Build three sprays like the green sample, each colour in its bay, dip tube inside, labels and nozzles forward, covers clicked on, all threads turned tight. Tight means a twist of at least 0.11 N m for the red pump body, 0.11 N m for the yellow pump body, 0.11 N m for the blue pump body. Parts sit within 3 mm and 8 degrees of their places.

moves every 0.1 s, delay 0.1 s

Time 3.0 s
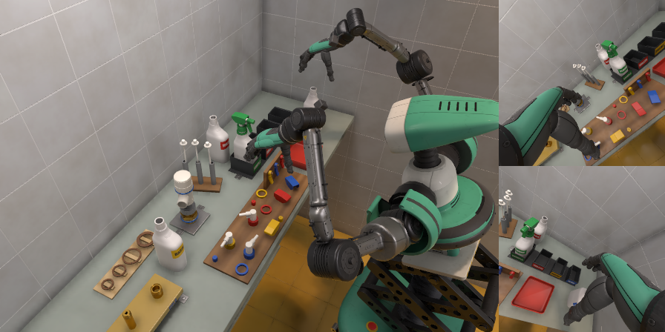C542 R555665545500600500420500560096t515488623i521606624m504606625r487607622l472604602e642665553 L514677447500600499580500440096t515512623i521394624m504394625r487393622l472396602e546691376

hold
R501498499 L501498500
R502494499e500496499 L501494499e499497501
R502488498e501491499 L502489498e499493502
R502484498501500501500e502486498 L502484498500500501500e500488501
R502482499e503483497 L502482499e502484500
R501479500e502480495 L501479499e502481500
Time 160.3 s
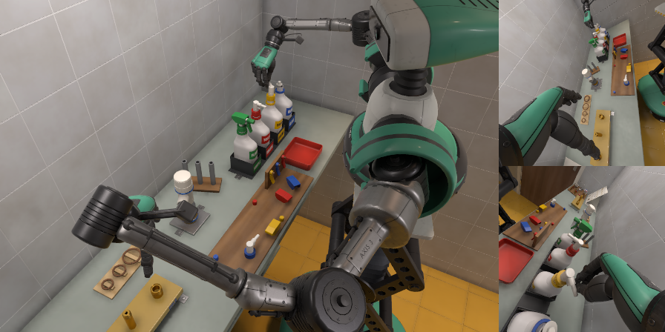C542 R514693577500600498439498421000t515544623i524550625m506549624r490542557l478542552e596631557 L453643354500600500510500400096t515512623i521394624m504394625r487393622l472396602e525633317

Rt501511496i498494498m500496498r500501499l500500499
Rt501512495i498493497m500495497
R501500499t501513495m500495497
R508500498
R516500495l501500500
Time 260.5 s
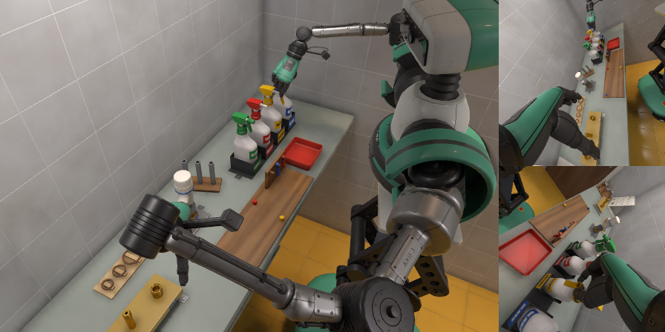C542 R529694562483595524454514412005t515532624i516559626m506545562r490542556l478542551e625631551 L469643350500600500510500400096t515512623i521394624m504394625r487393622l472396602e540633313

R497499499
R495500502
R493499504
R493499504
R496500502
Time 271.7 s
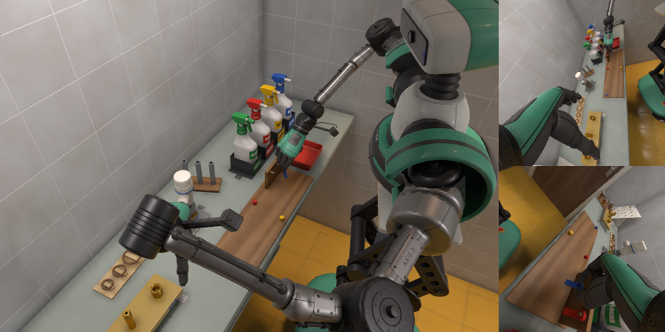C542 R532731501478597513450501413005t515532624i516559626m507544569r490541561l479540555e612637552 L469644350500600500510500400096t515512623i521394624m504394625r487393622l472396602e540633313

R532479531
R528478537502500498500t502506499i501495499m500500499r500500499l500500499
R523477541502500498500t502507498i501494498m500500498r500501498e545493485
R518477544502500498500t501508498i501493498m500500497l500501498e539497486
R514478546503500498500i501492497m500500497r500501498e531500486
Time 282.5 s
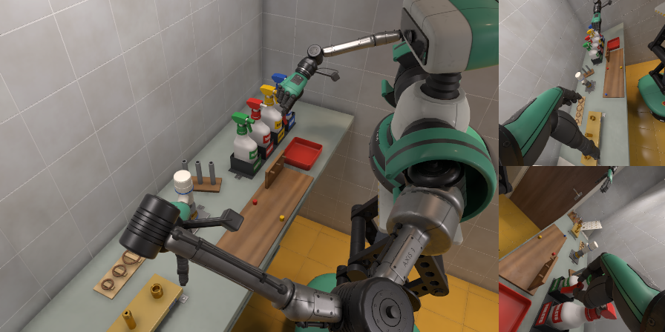C542 R527695533465593489453472416005t516532624i516559625m506544564r490543558l478541552e634632549 L469643350500600500510500400096t515512623i521394624m504394625r487393622l472396602e540634314

R471498518496501503500i501496499m500500502r500499502l501499501
R485500509t500505499m500500502l501499502
R496500503500500501500m500500502
hold
hold
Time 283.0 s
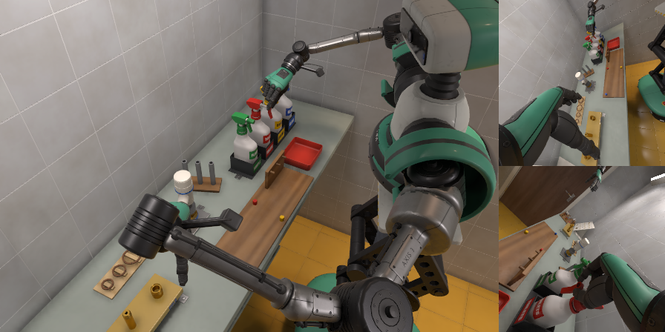C542 R517694540462591484454466418005t516532624i516559626m507544566r490542559l479541554e621631552 L468644350500600500510500400096t515512623i521394624m504394625r487393622l472396602e540634314

R500500500
hold
hold
R499500499501499499500
R498499500501498499500
R495499502
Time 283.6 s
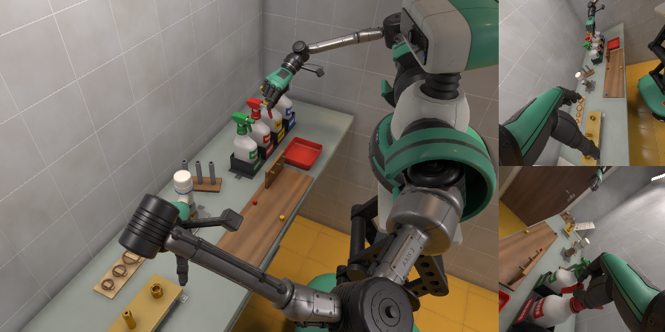C542 R517694540462591485455467417005t516532624i516559626m507544567r490542559l479541554e620631552 L469643350500600500510500400096t515512623i521394624m504394625r487393622l472396602e540634314

R493500503
R493500503
R495500503
hold
hold
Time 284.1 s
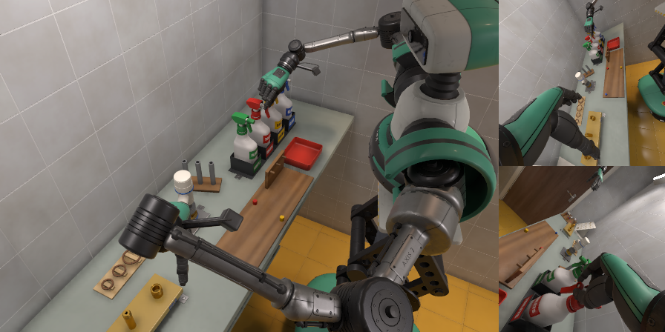C542 R514694541463591484456468416005t516532624i516559626m507544567r490542559l479541554e617631553 L469644350500600500510500400096t515512623i521394624m504394625r487393622l472396602e540634314

R500499500
hold
hold
R497500501
R495499503
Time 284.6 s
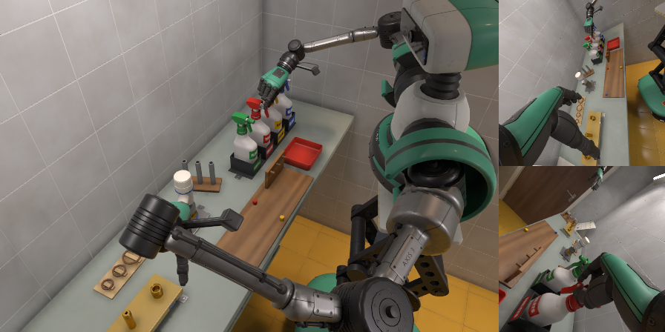C542 R514694541463591485456468416005t516532624i516559626m507544567r490542559l479541554e616631553 L469643350500600500510500400096t515512623i521394624m504394625r487393622l472396602e540634314

R493499504
R493499504
R495501502
R498501501501500500500
R500501500
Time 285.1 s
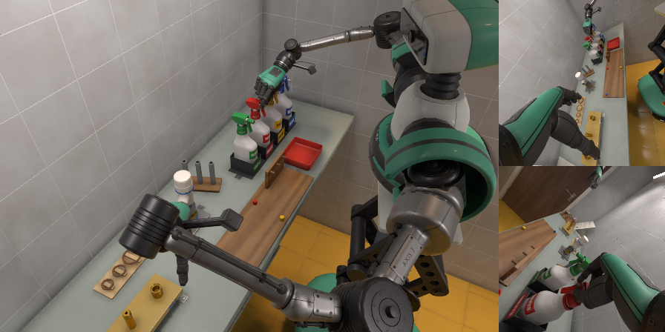C542 R511694543463591484456468416005t516532624i516559626m507544567r490542559l479541554e613631553 L469643350500600500510500400096t515512623i521394624m504394625r487393622l472396602e540634314

hold
hold
hold
Rt501502499i500497499r500500501
Rt500501500i500499500r500500501
Rt500499500i500501500r500500499
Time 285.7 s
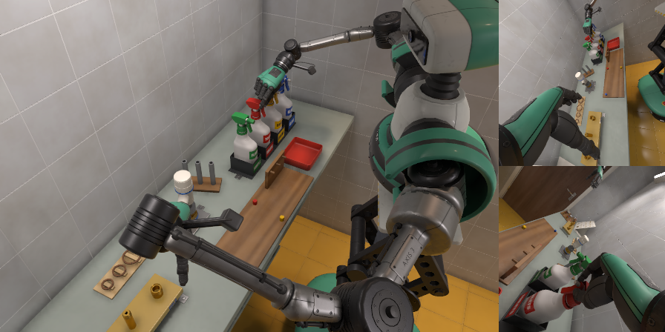C542 R511694543463592485456468416006t516531624i516560626m507544567r490542560l479540554e613631553 L469643350500600500510500400096t515512623i521394624m504394625r487393622l472396602e540634314

Rt500499500i500502500r500500499
Rt500498500i500502500
Rt500497500i500503500
Rt500495500i500507500m500500502r500500502l500500502
Rt499497500i499506500r500500503l500499503
Rm500501503r499500503l500498503
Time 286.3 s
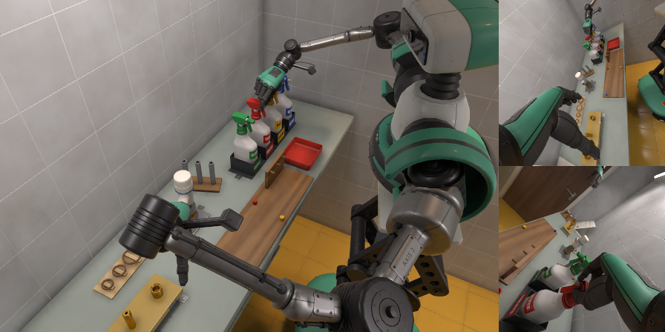C542 R511694543463592485456468416012t516528624i516564626m507544568r490542560l479540554e613631553 L469643350500600500510500400096t515512623i521394624m504394625r487393622l472396602e540634314

Rm500500502l500499503
R501497501m500500502r500500502
R504490502m500500502r500500502
R506483502m500500502l501500501
R506480502r500499501
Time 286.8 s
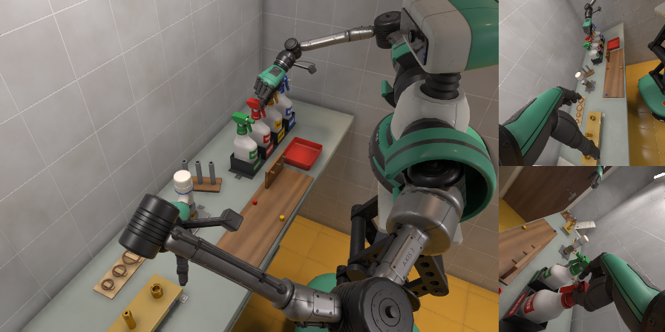C542 R511693543463592485456468416015t515526624i515568626m507544571r490542564l478539558e614631553 L469644350500600500510500400096t515512623i521394624m504394625r487393622l472396602e540634314

R505482501m500500502r500499501
R503489501
Rm500499501r500499501
R499500500m499499501
hold
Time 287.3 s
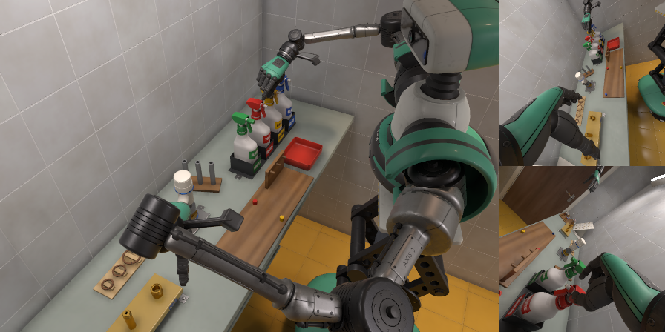C542 R513686544463592485456468416015t515526624i515568626m507544574r490540565l479539559e617630553 L469643350500600500510500400096t515512623i521394624m504394625r487393622l472396602e540634314

Rt500499501i500501500
Rt500493502i500509502m500501508
Rt500481502i501520502m499510530
Rt500470500i504528500m498538547
Rt500470497i505526497m499551540
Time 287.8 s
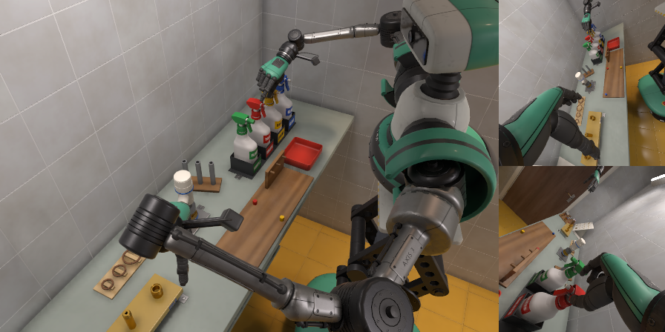C542 R513686544463592485456468416037t515513627i516583628m505547596r490540566l479539559e617630553 L469643350500600500510500400096t515512623i521394624m504394625r487393622l472396602e540634314

Ri507517496m501546519
Rm502528503
Rt500497499m502515500
Ri501504499
Rm500503500
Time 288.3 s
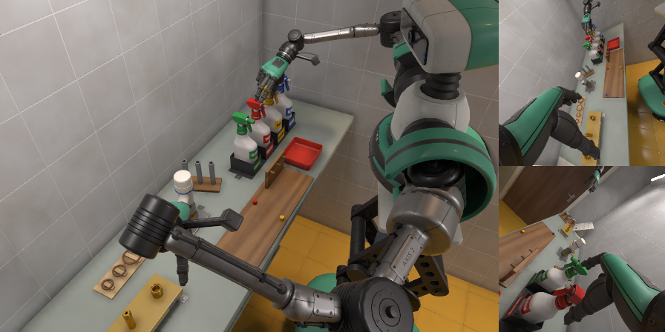C542 R513686544463592485456468416096t515488623i523601626m506605626r490540566l479539559e617630553 L469643350500600500510500400096t515512623i521394624m504394625r487393622l472396602e540634314

hold
hold
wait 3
R502503490499502498500t500509502i500494501m500495500
R504507480499504496500t500515502i500489501m500490500
R507509470499506495500t500515501i500489500m500489500
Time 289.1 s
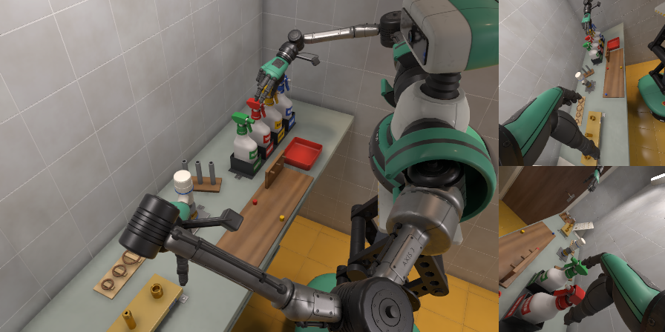C542 R513686544463592485455468416096t515488623i523605625m506606626r490540566l479539559e618630552 L469643350500600500510500400096t515512623i521394624m504394625r487393622l472396602e540634314

R509510465499507494500t500510500m500489500
R510511461500508494500t500508499i501493499m500489500
R509512461500508494500t500511500i501489500m500488500
R507514461499509493500t500512500i500488500m500488500
R505515462499509493500t500511500i500488500m500488500
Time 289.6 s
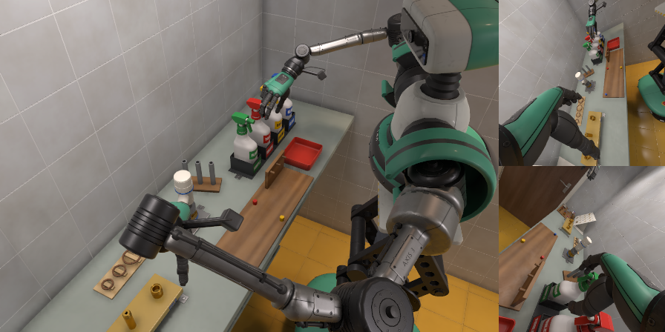C542 R518693524472595489441474424062t515509624i524586625m506586626r490540566l479539559e624631552 L469643350500600500510500400096t515512623i521394624m504394625r487393622l472396602e540634314

R503517462500508494500t500509500i500488500m500488500
R501518462500508494500t500509500i500488500m500488500
R499520463500509493500t500504500i500494500m500494500
R497521464500509493500t500503500i500496500m500496500
R494522466501508494500t500502499m500498499e466500502
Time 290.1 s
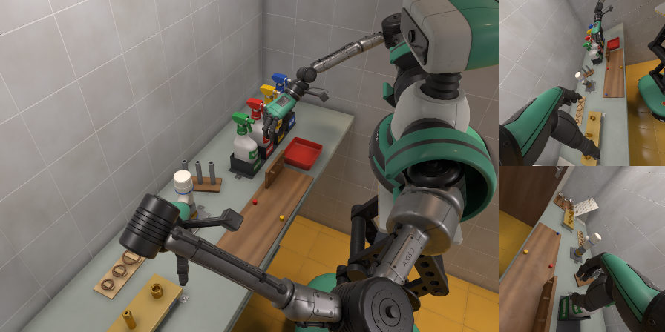C542 R519701506481598492428481433031t515523625i524569626m506569626r490540566l479539559e619632552 L469643350500600500510500400096t515512623i521394624m504394625r487393622l472396602e540634314

R492524468501508494500t501507498i499496499m500495498r500501498l500500499
R489525470501509494500t500501500i500499500m500499500r500501500l500500501
R488528471501509495500t500504500i500498500m500498500r500500499l500500499
R486528473501506497500t500498501i500501500m500502501r500500501l500500501
R484528475i500501500
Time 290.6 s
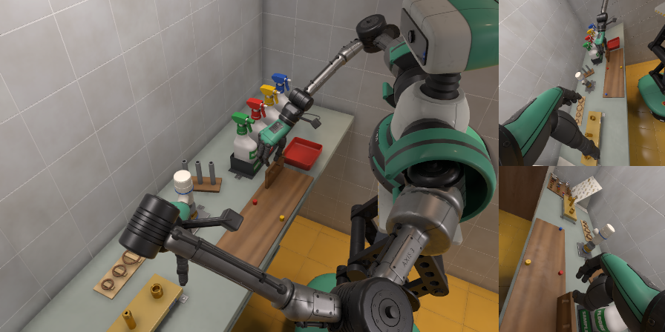C542 R515716487493600496416492446023t515528624i524566625m506565625r490541565l479539559e598634552 L469643350500600500510500400096t515512623i521394624m504394625r487393622l472396602e540634314

R483529478r500500501
R483530481
R482530485
R484528488e478518485
R487523492e484514488
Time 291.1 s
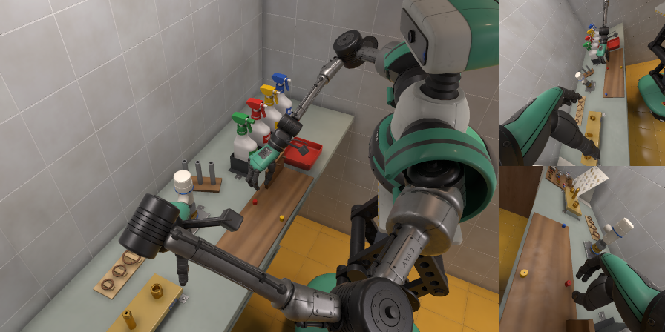C542 R506732476494600496415493448025t515527624i524566625m506567625r490540566l479539560e581645545 L469643350500600500510500400096t515512623i521394624m504394625r487393622l472396602e540634314

R492518495e490511491
R496510499
R499503500
hold
hold
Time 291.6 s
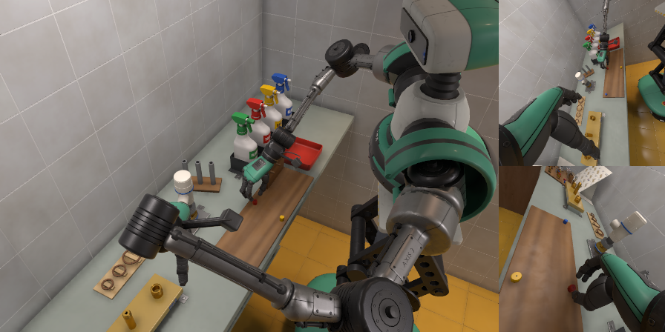C542 R502740473494600496415493448025t515527624i524566625m506567625r490540566l479539560e576649541 L469643350500600500510500400096t515512623i521394624m504394625r487393622l472396602e540633314

R500510501
R499519500500501500500t500503500i500497500m500497500
R499519500t500505500i500495500m500495500
R499512500t500505500i500495500m500495500
Rt500505500i500495500m500495500
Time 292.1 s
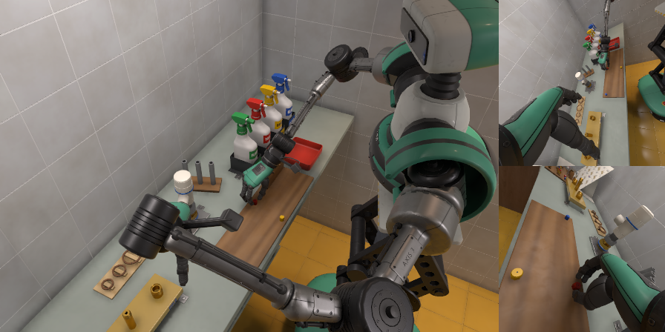C542 R502745473494600496414493449020t515529624i524564625m506564625r490540566l479539560e575653539 L469644350500600500510500400096t515512623i521394624m504394625r487393622l472396602e540633314

Rt500504500i500495500m500495500
Rt500505500i500495500m500495500
R500500500t499500500i500499500m500495500
Rm500494500
Rt500505499i499496499m500498499
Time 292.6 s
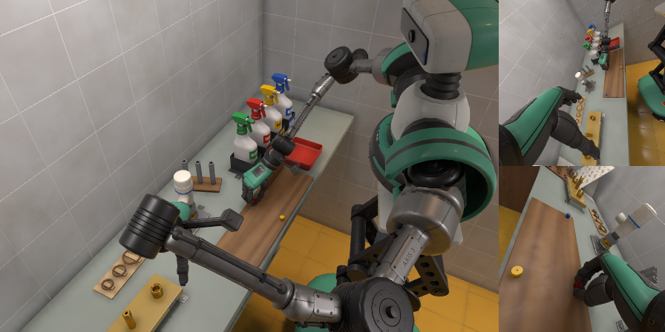C542 R502747473493600496414492449010t515533625i524559626m506557626r490540566l479539560e575654539 L469643350500600500510500400096t515512623i521394624m504394625r487393622l472396602e540633314

Rt501508498i499495499r500500497l500500498
Ri499496499l501500497
R500499500500500501500r500500497
R501492500501501502500m500498499r500500497l501501498
R503485500502501504500l500501498
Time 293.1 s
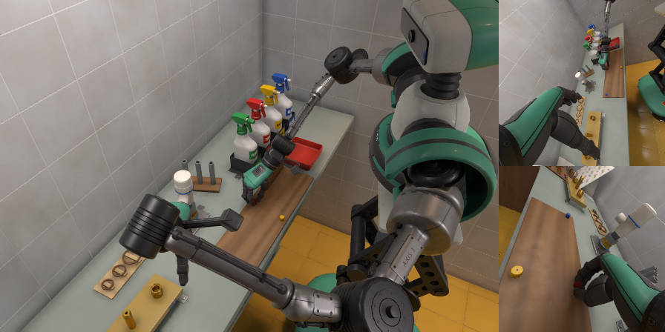C542 R502747473493600496414492449009t515534625i524558626m506557626r490540563l479539557e576655539 L469643350500600500510500400096t515512623i521394624m504394625r487393622l472396602e540633314

R509481501504503508500r500501498
R515480503506505513500
R520478507509507519500r500501498l500501499
R523476511510508523500e540510510
R524475515510508525500l500500499
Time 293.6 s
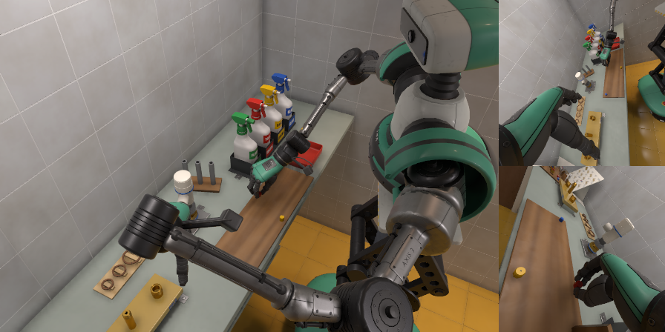C542 R507737475475597507414481454009t515534625i524558626m506557626r490541560l479540555e589659543 L469644350500600500510500400096t515512623i521394624m504394625r487393622l472396602e540633314

R523476518509508526500
R522477521508508526500
R521478523508508527500
R518479525508507527500
R516481527508506527500
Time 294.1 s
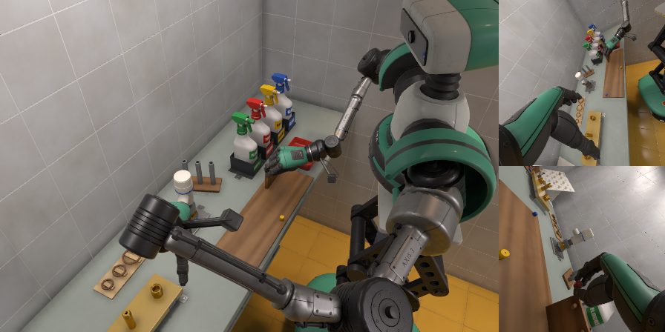C542 R516725484441576525422452460009t515534625i524558626m506557626r490542559l478540554e607660546 L469643350500600501510501400096t515512623i521394624m504394625r487393622l472396602e540634314

R513482529507505528500
R511483530506505528500
R509484531506504528500e500504498
R507485532506503528500
R504485532506503528500
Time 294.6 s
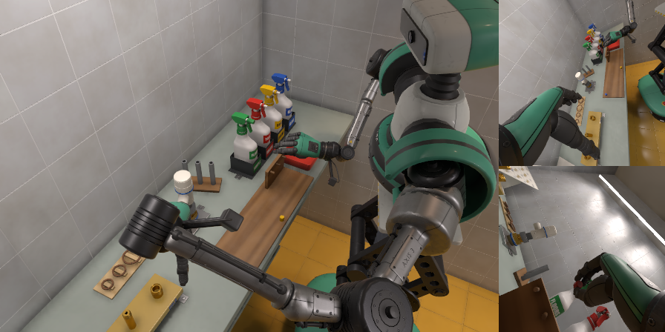C542 R523712501414531541452422459009t515534625i524558626m506557626r490542559l478540554e613660546 L469643350500600500510500400096t515512623i521394624m504394625r487393622l472396602e540634314

R503487533505502526500
R501484538503501517500
R498480543501501508500
R495479547
R492481547
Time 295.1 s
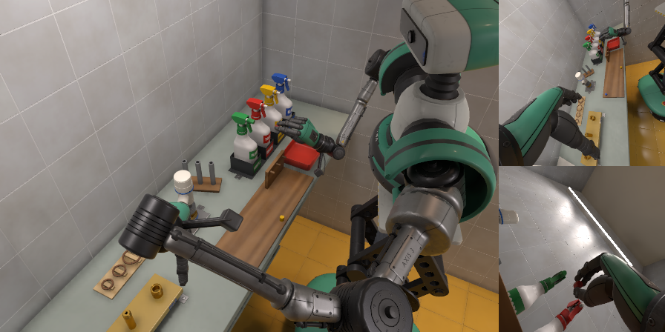C542 R524702521410496544482413454009t515534625i524558626m506557626r490542559l478540554e613659547 L469644350500600500510500400096t515512623i521394624m504394625r487393622l472396602e540634314

R489485539
R488491528
R492496515
hold
hold
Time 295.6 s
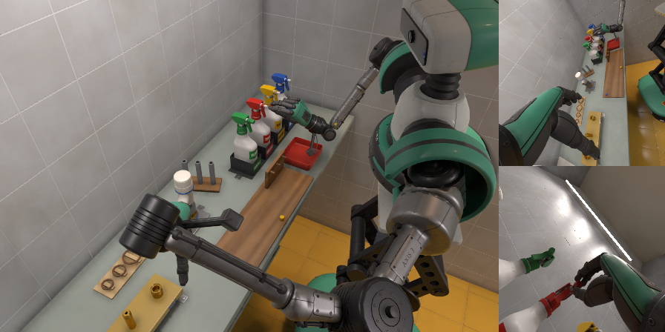C542 R519695538410495544482413454009t515534625i524558626m506557626r490542559l478540554e615652549 L469643350500600500510500400096t515512623i521394624m504394625r487393622l472396602e540634314

R501500500
R500500500
R497500502
R494499503
R492499503
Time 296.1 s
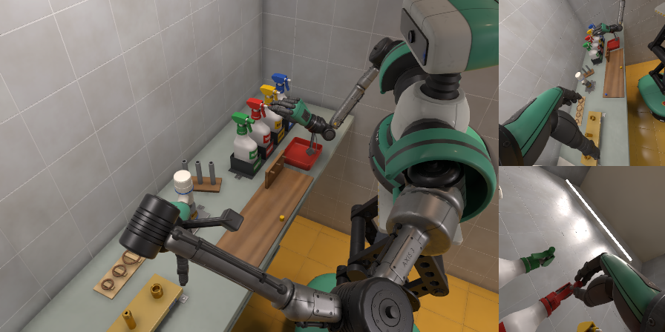C542 R519695539411495544482413454009t515534625i524558626m506557626r490542559l478540554e615652549 L469643350500600500510500400096t515512623i521394624m504394625r487393622l472396602e540634314

R492500503
hold
R499500501
hold
hold
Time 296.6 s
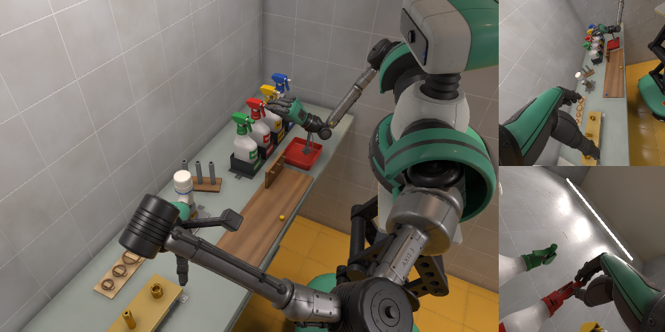C542 R516695540411495544482413454009t515534625i524558626m506557626r490542559l478540554e614653549 L469643350500600500510500400096t515512623i521394624m504394625r487393622l472396602e540634314

R497500501
R494500503
hold
hold
R500501500
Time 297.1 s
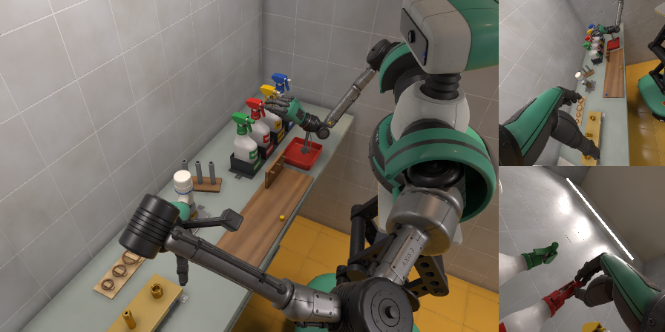C542 R514695541411495544482413454009t515534625i524558626m506557626r490542559l478540554e613653549 L469643350500600500510500400096t515512623i521394624m504394625r487393622l472396602e540634314

hold
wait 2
Rt500503499i500498499m500499499
Rt500499500i500499500m500499500
Ri500501500m500501500
Rt500498500i500502500m500502500
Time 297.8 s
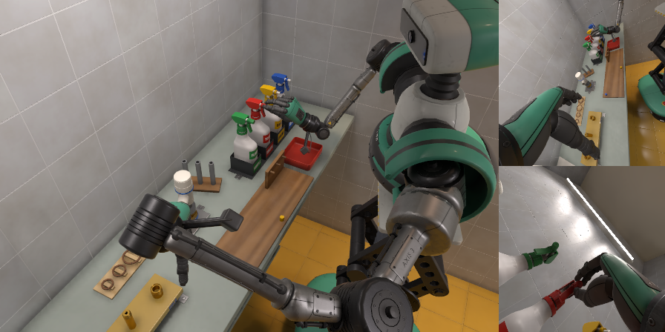C542 R514696541411495544482413454010t515533625i524559626m506557626r490542559l478540554e613653549 L469643350500600500510500400096t515512623i521394624m504394625r487393622l472396602e540634314

Rt500498500i500503500m500503500
Rt500497500i500503500m500503500
Rt500494500i500507500m500508500r500500502l500500502
Rt500496500l501498503
hold
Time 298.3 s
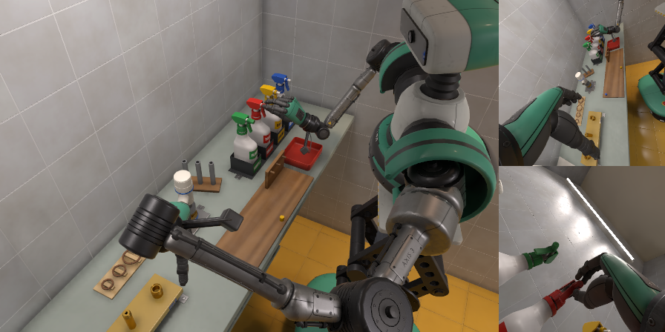C542 R514696541411495544482413454019t515529625i524563626m506562626r490541560l478540554e613653549 L469643350500600500510500400096t515512623i521394624m504394625r487393622l472396602e540634314

Ri500501500r500500502l501499503
Rl500500503
Rr500500502l500500502
R506500497r500500502
R517500492
R521501486499499498500r500500502
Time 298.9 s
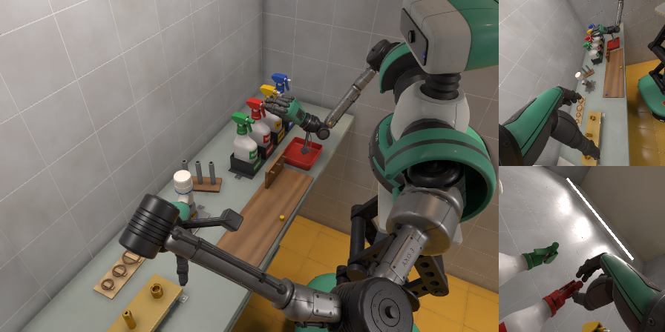C542 R515696540411495544482413454026t515527625i524567626m506567626r490541564l479538559e613653549 L469643350500600500510500400096t515512623i521394624m504394625r487393622l472396602e540634314

R518502481496499495500r500499501l500501500
R510505474491500491500
R503509463486501487500r500499501
R498511454484501484500
R495513451483502483500e493508498
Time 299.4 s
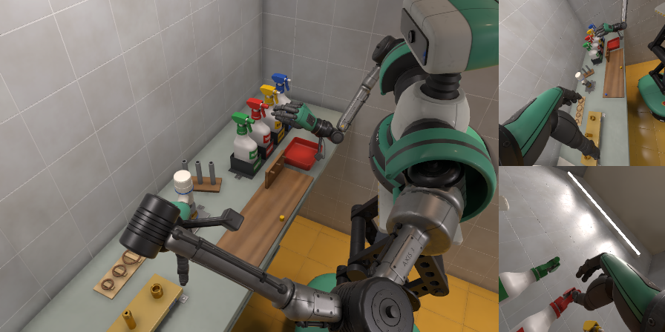C542 R522699528411512544471411465026t515527625i524567626m506567626r490540565l479539559e617650549 L469643350500600500510500400096t515512623i521394624m504394625r487393622l472396602e540634314

R494513451482503483500e489514496
R494514451482503482500e487518494
R496516452483503482500e485522492
R496516453483504482500e482525489
R496517453484505482500e479529485
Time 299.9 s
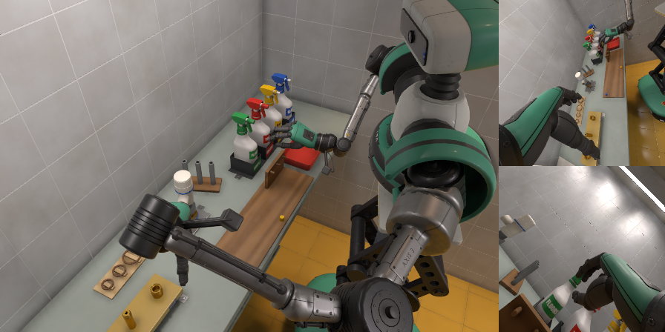C542 R520708502424552538442419495026t515527625i524567626m506567626r490540566l479539559e611659547 L469643350500600500510500400096t515512623i521394624m504394625r487393622l472396602e540634314

R497518453484506481500
R499520454484506481500
R500521455485507481500
R502522457486507481500
R504524458486508480500e478527467
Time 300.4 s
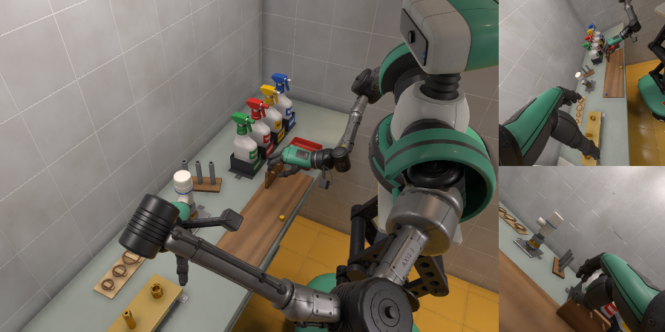C542 R519719477451583525420445524026t515527625i524567626m506567626r490540566l479539559e600676535 L469643350500600500510500400096t515512623i521394624m504394625r487393622l472396602e540634314

R506527460487508480500
R507528464488508481500
R508528472490507483500
R506525482492505486500
R504518491495504491500
